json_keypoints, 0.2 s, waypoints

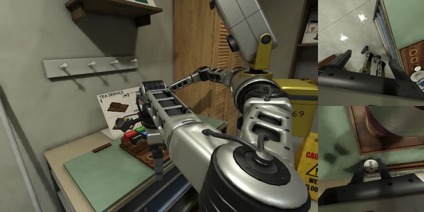R 499 -370 43, 0 0 -100, 35 94 0, 37. L 321 294 198, 0 0 -100, 44 -90 0, 110. Base. Camera 169 664 501, 33 -89 -31, -94 -33 -4
{"right": {"points": [499.9, -369.9, 163.4, 489.4, -396.9, 43.5, 509.3, -343.5, 43.3]}, "left": {"points": [320.3, 294.3, 317.7, 349.5, 236.0, 197.9, 292.1, 352.1, 197.4]}, "base": [0.0, 0.0, 0.000]}

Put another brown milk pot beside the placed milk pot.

{"right": {"points": [498.5, -365.2, 198.4, 488.8, -391.2, 78.5, 508.0, -339.5, 78.4]}, "left": {"points": [320.4, 294.8, 317.8, 349.0, 235.6, 198.2, 292.3, 352.6, 197.4]}}
